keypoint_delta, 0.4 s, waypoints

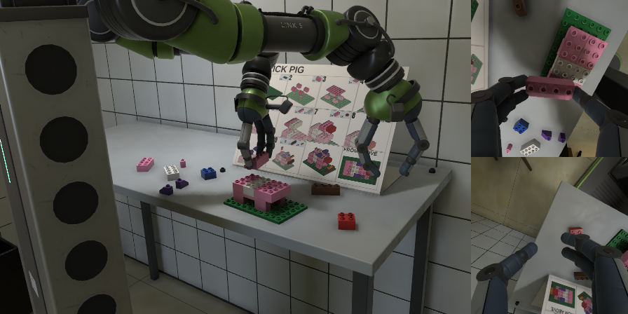R 254 265 710, 1 100 0, -99 1 15, 33, tips 0 -26 146, 12 24 147, -12 24 147. L 31 299 912, 3 100 2, -47 3 -88, 57, tips 0 38 145, 12 -37 146, -12 -37 146. Base. Camera 1138, -2 31 95, 100 6 0

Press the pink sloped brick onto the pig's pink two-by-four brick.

R499500500505499499496499500t500500500i500500500m500500500 L476518484494499521509500473t500475494i500522495m500522495 B500500500
